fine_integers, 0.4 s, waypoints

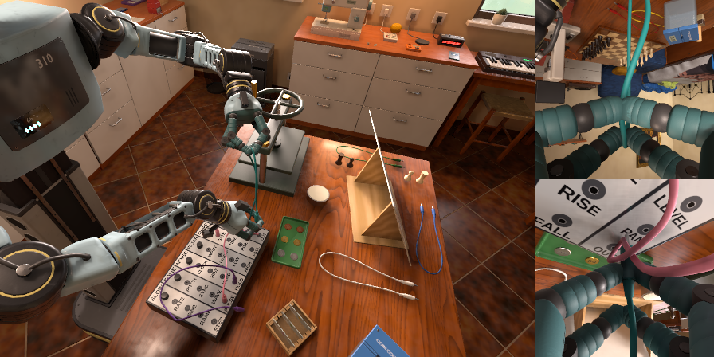R 530 88 865, 48 45 -76, -66 75 3, 4, tips 18 -7 129, 19 13 130, -19 3 130, -19 -6 130. L 512 98 1121, 44 -74 -50, 86 51 0, 0, tips 19 3 110, 19 -7 110, -19 -7 129, -19 7 129. Base. Camera 658 -338 1520, -16 67 -72, 96 28 5
52952,8802,86464,-8484,23080,3552,371,1837,-728,12945,1857,1262,13024,-1857,336,13013,-1857,-595,13030,51227,9757,112086,10652,18801,-6123,0,1857,341,11007,1857,-669,10995,-1857,-660,12917,-1857,689,12925,0,0,0

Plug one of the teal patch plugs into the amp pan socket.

51741,9768,86912,-8485,23078,3547,0,1839,1726,11384,1857,-2574,10304,-1857,-3233,9984,-1857,3066,10093,51217,9777,112085,10658,18805,-6115,0,1857,-1124,9697,1857,1498,8704,-1857,-279,12769,-1857,283,12762,-9,-8,4
